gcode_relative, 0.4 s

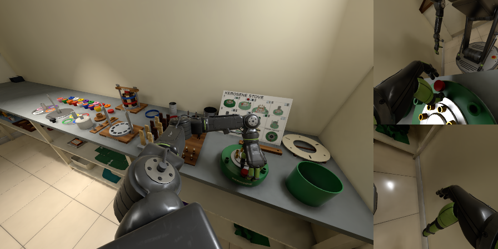R 224 -325 511, -10 -20 -97, 99 7 -12, 96, tips 15 -12 123, 21 106 124, 4 106 125, -13 107 122, -28 104 102. L 431 282 948, 1 -2 -100, 33 95 -2, 45, tips 15 -16 124, 23 -76 125, 6 -76 125, -10 -40 63, -21 -39 57. Base. Head 66 35. Camera 57 81 1437, 33 75 -57, 92 -40 0

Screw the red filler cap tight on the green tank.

T1 G91 G1 X-0.3 Y0.0 Z0.2
T2 G91 G1 X-1.3 Y1.6 Z-0.6 A0.2 B0.1 C39.0 S44.9
T2 M100 (thumb) 0.1 -1.0 0.2
T2 M100 (ring) 0.1 0.2 2.9
T2 M100 (little) -0.4 0.3 2.0
